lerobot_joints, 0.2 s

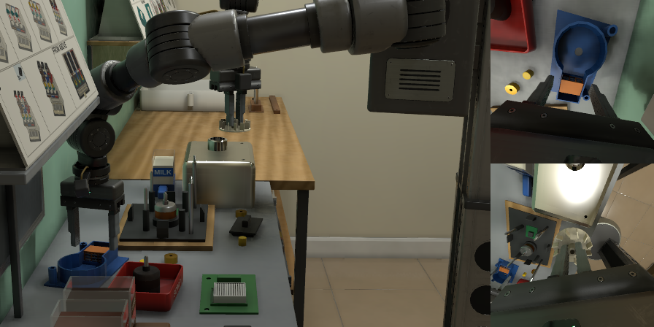R joints 107 21 -115 120 -66 5 -125, 440 -150 981, 0 0 -100, -74 -67 0, 14. L joints 82 15 -117 53 -62 11 39, 632 241 812, 0 0 -100, 100 -5 0, 68. Torso joints 776. Base. Camera 101 1509 1333, 18 -95 -26, -98 -19 2
{"right_j1.pos": 107.4, "right_j2.pos": 20.7, "right_j3.pos": -114.9, "right_j4.pos": 120.4, "right_j5.pos": -65.8, "right_j6.pos": 4.8, "right_j7.pos": -125.2, "right_grip.pos": 13, "left_j1.pos": 82.3, "left_j2.pos": 15.1, "left_j3.pos": -116.7, "left_j4.pos": 53.1, "left_j5.pos": -62.2, "left_j6.pos": 10.7, "left_j7.pos": 39.4, "left_grip.pos": 62, "t1.pos": 776.1, "forward.pos": 0.0, "left.pos": 0.0, "turn_left.pos": 0.0}

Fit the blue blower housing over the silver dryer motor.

{"right_j1.pos": 107.4, "right_j2.pos": 20.7, "right_j3.pos": -114.9, "right_j4.pos": 120.5, "right_j5.pos": -65.8, "right_j6.pos": 4.8, "right_j7.pos": -125.1, "right_grip.pos": 7, "left_j1.pos": 80.0, "left_j2.pos": 13.8, "left_j3.pos": -117.5, "left_j4.pos": 49.4, "left_j5.pos": -60.4, "left_j6.pos": 11.1, "left_j7.pos": 38.0, "left_grip.pos": 62, "t1.pos": 776.1, "forward.pos": 0.0, "left.pos": 0.0, "turn_left.pos": 0.0}
